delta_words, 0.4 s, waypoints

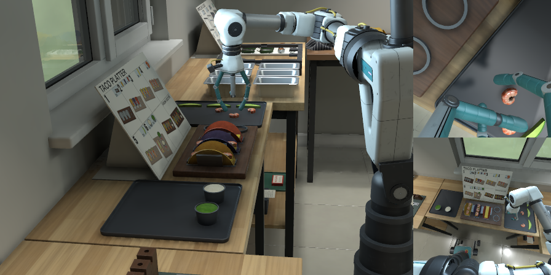R 65 558 1702, 0 99 14, -1 -14 99, 60, tips 0 53 154, 22 13 200, -27 16 200. Camera 614, -2 36 93, 100 4 0

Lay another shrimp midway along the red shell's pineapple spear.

R right 5 down 17 away 59 cw 3 open 1t500500500i500500500m500500500
